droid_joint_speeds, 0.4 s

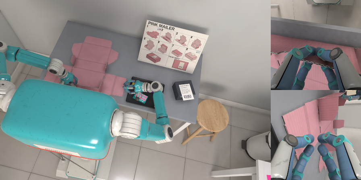R joints 6 41 -14 99 103 -73 -28, 367 -214 68, 2 90 -43, 78 25 57, 14, tips 0 -13 123, 13 0 123, 0 14 123, -14 0 123. L joints 61 52 -85 126 63 -59 46, 309 115 56, 1 -32 -95, -72 66 -23, 1, tips 0 6 122, 6 0 122, 0 -9 122, -10 0 120. Torso joints 440. Base. Camera -205 -261 1256, 43 -2 -90, 18 -98 10

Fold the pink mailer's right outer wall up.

[-0.08, -0.05, 0.06, -0.18, 0.17, -0.13, -0.45, 0.89, 0.000, 0.000, 0.000, 0.000, 0.000, 0.000, 0.000, 0.000, 0.000, 0.000, 0.000, 0.000, 0.00, 0.00, 0.00, 0.00, 0.00, 0.00, 0.00, 1.00, 0.000, 0.000, 0.000, 0.000, 0.000, 0.000, 0.000, 0.000, 0.000, 0.000, 0.000, 0.000, 0.000, 0.000, 0.000, 0.000]
